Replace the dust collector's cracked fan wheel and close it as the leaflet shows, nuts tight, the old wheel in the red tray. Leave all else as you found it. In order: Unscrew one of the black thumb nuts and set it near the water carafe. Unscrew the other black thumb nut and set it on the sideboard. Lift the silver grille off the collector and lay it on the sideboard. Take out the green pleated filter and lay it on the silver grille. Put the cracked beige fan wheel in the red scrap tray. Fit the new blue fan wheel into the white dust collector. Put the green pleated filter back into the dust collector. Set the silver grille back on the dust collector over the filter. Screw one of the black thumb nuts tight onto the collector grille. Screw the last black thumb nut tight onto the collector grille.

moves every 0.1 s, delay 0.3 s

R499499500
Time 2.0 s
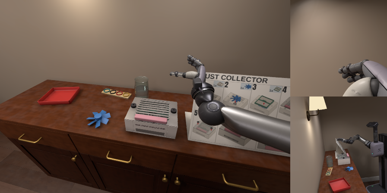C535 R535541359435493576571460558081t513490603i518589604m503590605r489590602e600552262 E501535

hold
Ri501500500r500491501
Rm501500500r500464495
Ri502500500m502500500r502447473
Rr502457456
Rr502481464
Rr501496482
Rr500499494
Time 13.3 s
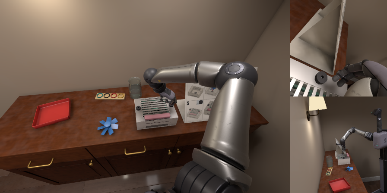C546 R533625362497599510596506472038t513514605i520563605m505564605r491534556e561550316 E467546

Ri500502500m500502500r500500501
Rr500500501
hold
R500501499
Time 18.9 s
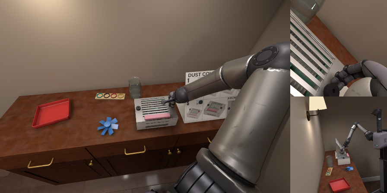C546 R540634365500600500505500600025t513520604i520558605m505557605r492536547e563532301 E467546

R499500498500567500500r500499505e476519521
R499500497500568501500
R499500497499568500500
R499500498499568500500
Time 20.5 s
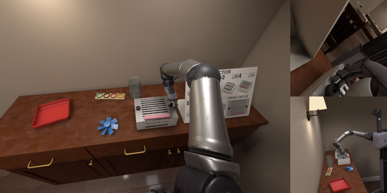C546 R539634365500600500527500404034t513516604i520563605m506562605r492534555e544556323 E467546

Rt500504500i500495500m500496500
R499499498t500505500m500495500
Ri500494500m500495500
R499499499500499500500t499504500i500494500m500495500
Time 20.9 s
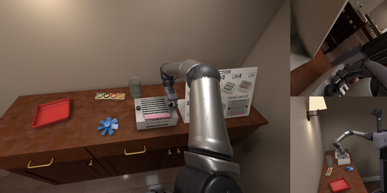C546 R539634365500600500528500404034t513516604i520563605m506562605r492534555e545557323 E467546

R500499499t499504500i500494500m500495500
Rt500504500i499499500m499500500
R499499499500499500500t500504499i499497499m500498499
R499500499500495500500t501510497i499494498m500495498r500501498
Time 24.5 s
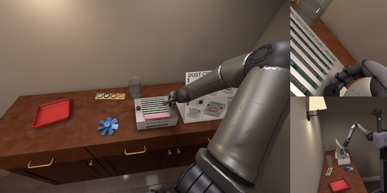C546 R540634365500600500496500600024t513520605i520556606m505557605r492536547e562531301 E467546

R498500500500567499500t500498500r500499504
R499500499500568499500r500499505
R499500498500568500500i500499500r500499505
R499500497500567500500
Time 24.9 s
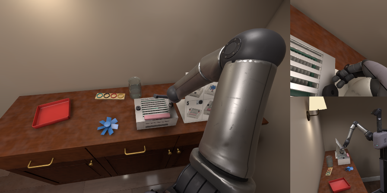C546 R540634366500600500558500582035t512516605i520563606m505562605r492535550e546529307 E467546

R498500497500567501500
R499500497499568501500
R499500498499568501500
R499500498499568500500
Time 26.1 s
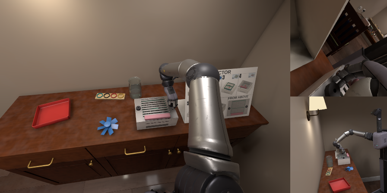C546 R539634365500600500530500405034t513516605i520562606m505563605r492534555e544556323 E467546

hold
hold
hold
R500500498
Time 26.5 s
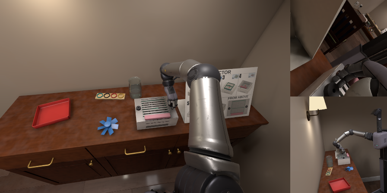C546 R540634365500600500528500404034t513516605i520562606m505563605r492534555e545557323 E467546

hold
hold
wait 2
Rt500506500i500494500m500495500
R499498498
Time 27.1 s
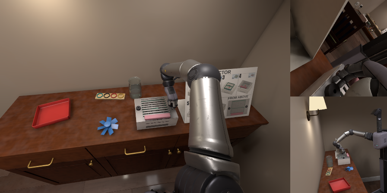C546 R540634365500600500528500404034t513516605i520562606m505563605r492534555e545557323 E467546

Rt500506500i500493500m500495500
R499498499500499500500t500506500i500493500m500495500
Rt500500499i500493500m500495500
Rt500500499i500498499m500495500
R499499499500499500500t500507498i499495498m500498499
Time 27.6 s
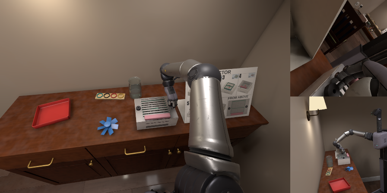C546 R540634365500600500528500404023t513521605i520556606m505557605r492534555e545556323 E467546

R499499499500495500500t501515497i499493498m500496498r500501498
R499499499500476500500t501519495i498490497m500494497r500500497
R500499499500454500500
R500499499500438500500r500500498
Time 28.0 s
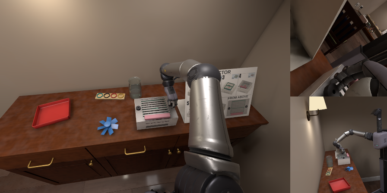C546 R540634365500600500529500404021t513521604i520554606m505555606r492534555e545556323 E467546

R499499499500432500500t501518495i499489497m500493497r500500498
R499499499500430500500r500500498
R500499499500430500500r500500498
R500499499500430500500t501519494r500500498e518472479
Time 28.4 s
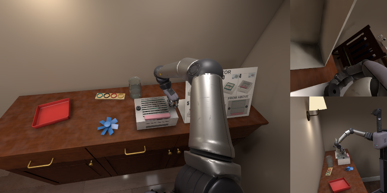C546 R540634365500600500574500433019t513523605i520554606m505555605r492534552e544552322 E467546

R500499499500431500500
R500499499500431500500r500501498
R500499499500431500500
R500499499500431500500
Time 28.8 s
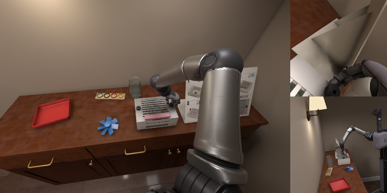C546 R540634365500600500599500511018t513523605i521553606m505554605r492534549e548542316 E467546

R499499500501431500500e516480475
R499499500501431500500r500501499e505480479
R500499499500435499500
R500499498499455499500
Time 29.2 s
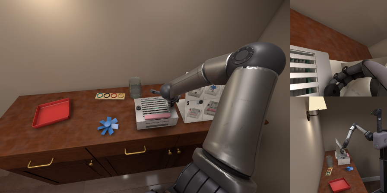C546 R540634365500600500558500582018t513523605i521553606m505554605r492535548e559535308 E467546

R501499499500477500500
R501499499500493500500
R500499499
hold
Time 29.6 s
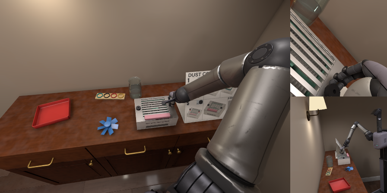C546 R539634365500600500491500600018t512523605i521553606m505555605r492536547e563531300 E467546

Rt502514496i498492497m500494497
R500499499500501500500t501505499i499497499m500498499
R500499499500503500500t500499500i500501500m500501500
R500499499500506500500t500498500i500502500m500502500
R500499499500512500500t500497500i500503500m500503500
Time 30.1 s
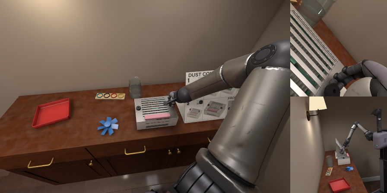C546 R540634365500600500490500599019t513523605i521553606m505555605r492536547e564531300 E467546

R500499500500530500500t500496500i500504500m500504500
R499499500500548500500t500494500i499509499m500506500r500499504e460493515
R498499500500562500500t500496500i499506499m500504500
R498499500500566499500r500500505e453503520
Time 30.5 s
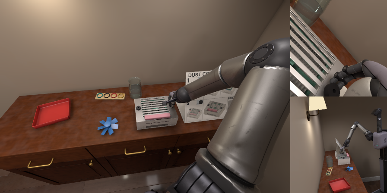C546 R540634365500600500496500600024t513521605i521556606m505558605r492536547e562531301 E467546

R499500499500568499500r500499505
R499500498500568500500i500499500
R499500497500568500500
R499500497499567500500r500500501
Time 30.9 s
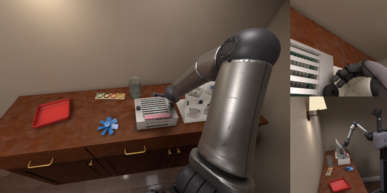C546 R540633366500600500566500575035t513516605i520563605m505563605r492535552e544530308 E467546

R499500497499567500500
R499500498499568501500
R499500498500568501500
R499499499500567501500
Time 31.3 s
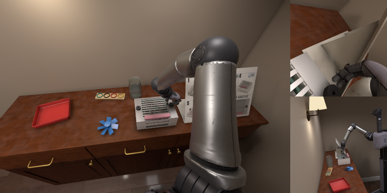C546 R540633365500600500600500503034t513516605i520562605m505563605r492534555e538538316 E467546

R498499499500567500500e516536514
R499499499500563500500e525535511
R500499498499545500500
hold
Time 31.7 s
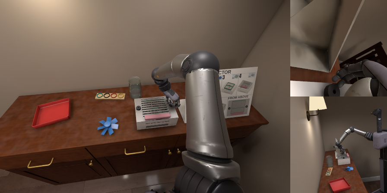C546 R540634365500600500570500429034t513516605i520562605m505563605r492534555e539550322 E467546

hold
R499499499
hold
hold
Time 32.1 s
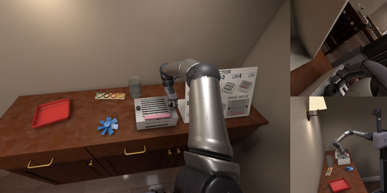C546 R539634365500600500528500404034t513516605i520562605m505563605r492534555e544556323 E467546

Rt500505500i500496500m500496500
Rt500506500i500495500m500495500
R499499499501499500500i500495500m500495500
Rt500505500i500495500m500495500
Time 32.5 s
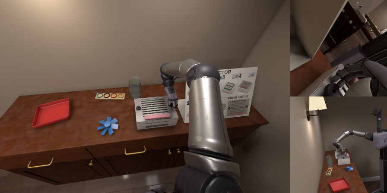C546 R540634365500600499528500404034t513516605i520562605m505563605r492534555e544556323 E467546

Rt500505500i500495500m500495500
R500499498t500500499i500497500m500495500
R500499498500499500500t500504498i499498499m500498499
R500499499500495500500t501512497i499496499m500496498r500500498
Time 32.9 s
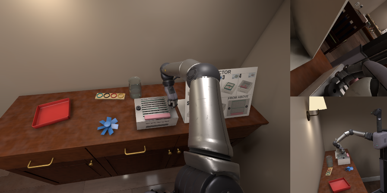C546 R540634365500600500528500404022t513522605i520556605m505557605r492534555e544556323 E467546

R500499499500476500500t502519495i499493498m500494497
R499499499500454500500i499493498r500500497
R500499499501438499500t501515496
R500498499501432499500t501512497i499494498m500495498r500500498
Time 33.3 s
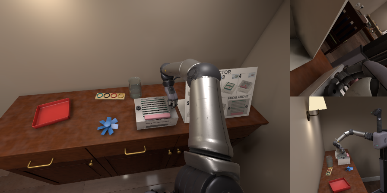C546 R540634365500600500532500405020t513522604i520555605m505555605r492534554e544555323 E467546

R501498499500431500500t501513496i499493498m500494498r500500498
R501498499500431500500t501515496i499492498r500500498
R500498499500431499500t501517495m500493497r500500498e516472480
R500498500500431499500t501518495r500500498
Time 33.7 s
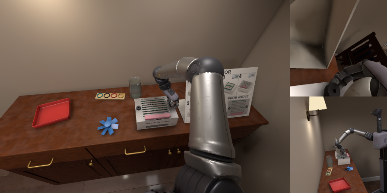C546 R540634365500600501587500450020t513523604i520555605m505555605r492534551e545546319 E467546

R500498500500430499500r500501498
R500498500500431500500
R500499500501431500500e532484473
R499499500501431500500r500501499e517481475
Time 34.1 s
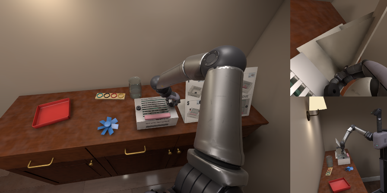C546 R540634365500600500595500531019t513523605i520554605m506554605r492534549e551537312 E467546

R499498500501431500500e509482478
R499498500500435500500
R500499499499454499500
hold
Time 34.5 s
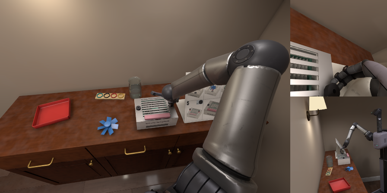C546 R539634365500600501549500587019t513523605i520554605m506554605r492535548e558533306 E467546

R500499499500493500500
hold
hold
R499499500500501500500t501513496i499493498m499495498
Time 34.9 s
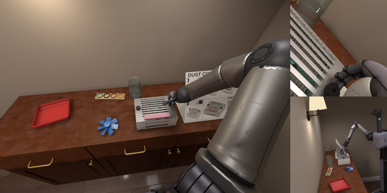C546 R539634365500600500490500600019t513524605i520555605m506555605r492536547e562531301 E467546

R499499500500503500500t500504499i500498499m500498499
R499499500500506499500t500499500i500501500m500501500
R499499500500512500500t500498500i500502500m501502500
R499499500500529500500t500497500i500503500m500503500
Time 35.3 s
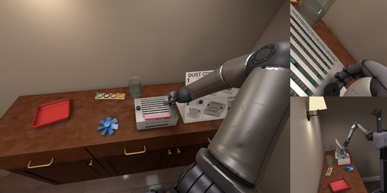C546 R540634365500600500490500599019t513524605i520555605m505555605r492536547e563531301 E467546

R499499500500548500500t500497500i500505500m500504500
R499499500501562499500t500495500i500505500m500505500r500499504e444494518
R499499500501567499500m500504500
R499500498500568500500t500498500r500499505
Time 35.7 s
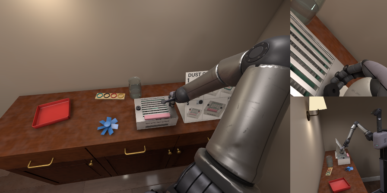C546 R539634365499600500512500599026t513520605i520558605m506558605r492536547e554529303 E467546

R499500497499568501500r500499504
R499500497499568501500r500499504
R498500498499568500500
R498500498499567500500
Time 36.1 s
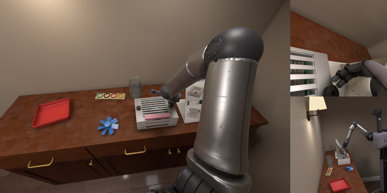C546 R540633366500600501573499568034t513516605i520562605m506562605r492535551e542529308 E467546

R498500498499567500500
R499500498500567501500
R499500498500567501500
R499499498500567501500e521537516
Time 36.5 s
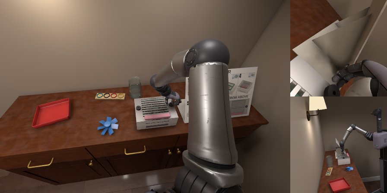C546 R540633365500600501600500492034t513516605i520562605m506562605r492534555e536538316 E467546

R500499499500564500500e531536511
R501498499499545500500
R502499498499523500500
hold
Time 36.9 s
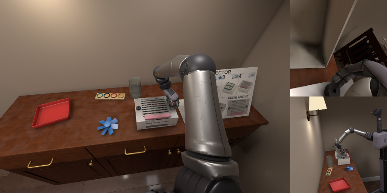C546 R539634365500600501555501416034t513516605i520562605m506562605r492534555e542553323 E467546

hold
R499499499
Rt500505500i499496500m500496500
Rt500506500i499495500m500495500
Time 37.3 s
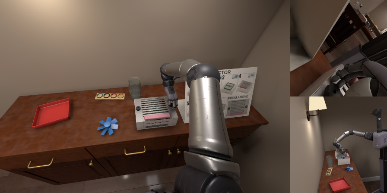C546 R539634365500600500527500404034t513516605i520562605m506562605r492534555e544556323 E467546

Rt500506500i500495500
R499499499501499500500t500505500i500495500m500495500
Rt500505500i500495500m500495500
Rt500501500i500499500m499500500
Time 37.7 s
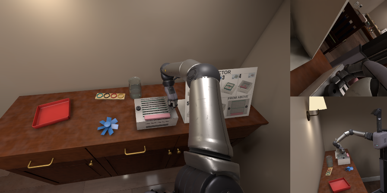C546 R540634365500600500527500404027t513519605i520559605m506559605r492534555e544556323 E467546

R500499499500499500500t500507498i499497499m499498499
Rt501514496i499494498m500495498r500500498
R499499499500495499500t501518494i499491497m500492497
R499499499500476499500r500500497
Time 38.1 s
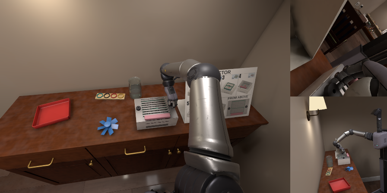C546 R540634365500600500528500404022t513522605i520556606m505557606r492534555e545556323 E467546

R500499498500454500500i499490497m500492497
R500498498500438500500r500500498
R500498499500432500500r500500498
R500498499500431500500
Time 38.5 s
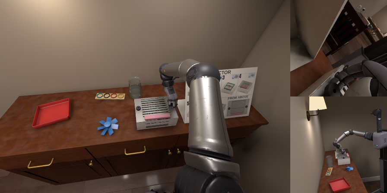C546 R539634365500600500536500407019t513524604i520556605m505556605r492534553e544555323 E467546

R500498499500431500500t502517495i498491498r500500498
R500498499501431500500
R500498499501431499500r500500498
R500498499501430499500e526478475
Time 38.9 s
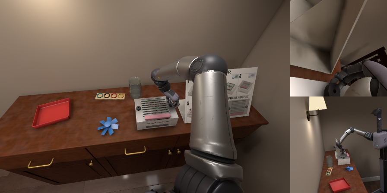C546 R540634365500600500595500469019t512524604i520555605m505555605r492534550e546544318 E467546

R500499500500430499500
R499499500500431500500r500501499
R499499500500431500500e516481475
R499498500501431500500e506481479
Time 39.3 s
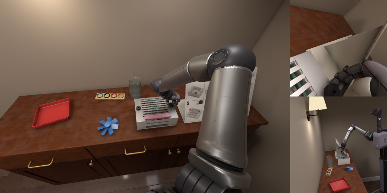C546 R540634365500600501586500551019t513523605i520555605m505555605r492534548e555536310 E467546

R499498499500435499500
R499499499499454499500t501518494m500494498r499501499
R500499499
hold
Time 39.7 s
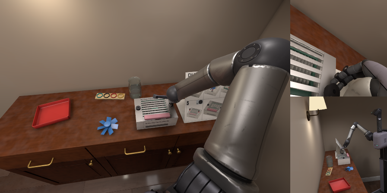C546 R539634366499600501530499596019t513523605i520555605m505555605r492535548e558531304 E467546

hold
hold
R499499499501500500500
Rt500513496i499493498m500495498
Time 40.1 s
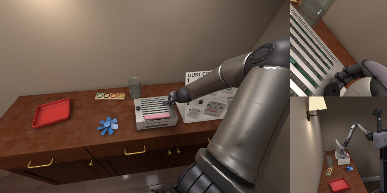C546 R539634365500600500490500599019t513524604i520556606m505555605r491536547e562531301 E467546

R499499500500501500500t500504499i500498499m500498499
R499499500500502500500t500499500i500501500m500501500
R499499500500506500500t500498500i500502500m500502500
R499499499500512500500t500497500i500503500m500503500
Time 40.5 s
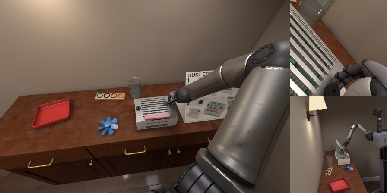C546 R539634365500600501490499599020t513524604i520556606m505555605r491536547e563531301 E467546

R500499500500530500500t500497500i500504500m500504500
R500499500500548500500t500495500i500505500m500505500r500499504e456492514
R499499500500562500500r501498505e447495518
R498499499500566500500r501498506
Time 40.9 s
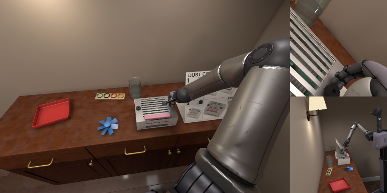C546 R539634365500600500496500600025t513521605i520558606m505558605r491536547e562530301 E467546

R499500498500568500500r500499505
R499500498500568500500
R499500498499568500500
R498500498499567501500
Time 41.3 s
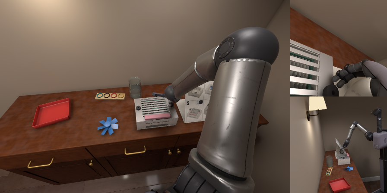C546 R540633366500600501565499576034t513516605i520563606m505562605r492533552e543529308 E467546

R498500497499567501500r500500501
R499500497500568501500
R499500498500568500500
R499500498500567500500
